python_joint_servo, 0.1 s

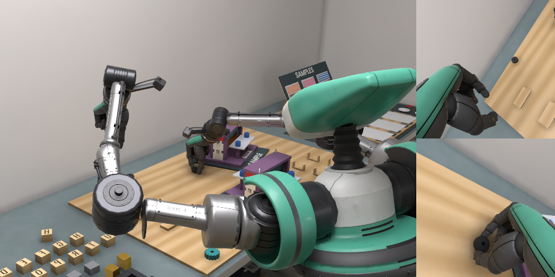R joints 117 0 -107 49 81 -58 50, 732 49 844, 0 0 -100, 99 10 0, 13, tips 15 25 124, 15 63 125, 7 44 73, -10 41 65, -21 39 59. L joints 125 70 -74 94 86 -87 19, 571 360 1052, 0 0 -100, -100 9 0, 15, tips 15 -26 124, 15 -68 126, 7 -44 74, -10 -40 66, -22 -39 60. Torso joints 123. Base. Camera -663 769 1566, 82 -45 -37, -47 -88 2
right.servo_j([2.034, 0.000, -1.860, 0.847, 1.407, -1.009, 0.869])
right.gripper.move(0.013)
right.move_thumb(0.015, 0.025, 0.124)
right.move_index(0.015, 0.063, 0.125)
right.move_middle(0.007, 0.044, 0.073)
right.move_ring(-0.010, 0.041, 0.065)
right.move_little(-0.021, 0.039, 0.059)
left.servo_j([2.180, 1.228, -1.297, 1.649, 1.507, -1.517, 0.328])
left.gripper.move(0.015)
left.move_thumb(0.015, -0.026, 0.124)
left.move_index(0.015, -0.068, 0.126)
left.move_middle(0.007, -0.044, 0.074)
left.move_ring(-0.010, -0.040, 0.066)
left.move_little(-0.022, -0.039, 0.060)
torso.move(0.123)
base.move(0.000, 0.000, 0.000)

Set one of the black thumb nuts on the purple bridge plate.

right.servo_j([2.043, -0.001, -1.850, 0.842, 1.413, -1.021, 0.858])
right.gripper.move(0.000)
right.move_thumb(0.016, 0.042, 0.120)
right.move_index(0.017, 0.049, 0.121)
right.move_middle(0.007, 0.044, 0.070)
right.move_ring(-0.010, 0.041, 0.063)
right.move_little(-0.020, 0.040, 0.056)
left.move_index(0.015, -0.068, 0.125)
left.move_middle(0.007, -0.044, 0.073)
left.move_little(-0.021, -0.039, 0.059)
